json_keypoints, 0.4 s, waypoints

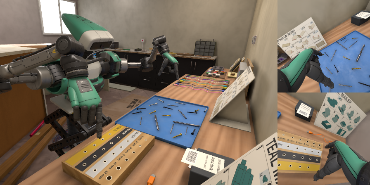R 521 -413 174, -19 7 -98, 92 -34 -21, 72, tips 15 -12 123, 16 106 124, 6 43 74, -10 40 66, -21 39 60. L 538 209 205, -5 -17 -98, -100 0 5, 72, tips 15 12 123, 16 -106 124, 6 -44 74, -10 -40 67, -22 -39 60. Base. Camera 862 -737 426, -46 83 -32, 87 49 4
{"right": {"points": [544.4, -421.9, 291.6, 479.1, -397.3, 183.8, 563.1, -428.8, 164.7], "thumb": [15.1, -12.3, 123.0], "index": [15.5, 105.5, 123.8], "middle": [5.9, 43.4, 74.1], "ring": [-10.1, 39.8, 66.3], "little": [-21.4, 38.8, 59.6]}, "left": {"points": [544.4, 229.6, 323.3, 492.2, 208.9, 207.7, 583.9, 208.5, 202.8], "thumb": [15.1, 12.3, 123.0], "index": [15.6, -105.5, 123.8], "middle": [6.1, -43.5, 74.2], "ring": [-10.1, -40.3, 66.6], "little": [-21.6, -39.0, 60.1]}, "base": [0.0, 0.0, 0.000]}

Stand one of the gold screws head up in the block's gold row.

{"right": {"points": [544.7, -421.9, 292.2, 479.5, -397.3, 184.3, 563.4, -428.7, 165.3], "thumb": [14.9, -12.0, 123.1], "index": [15.7, 105.6, 124.2], "middle": [5.9, 43.4, 74.0], "ring": [-10.2, 40.0, 66.2], "little": [-21.2, 38.8, 59.5]}, "left": {"points": [566.5, 178.5, 331.4, 519.8, 179.3, 211.7, 611.6, 179.3, 211.1], "thumb": [15.0, 12.0, 123.1], "index": [15.7, -105.7, 124.2], "middle": [6.1, -43.5, 74.1], "ring": [-10.2, -39.7, 65.9], "little": [-21.6, -39.2, 60.2]}, "base": [0.0, 0.1, 0.000]}
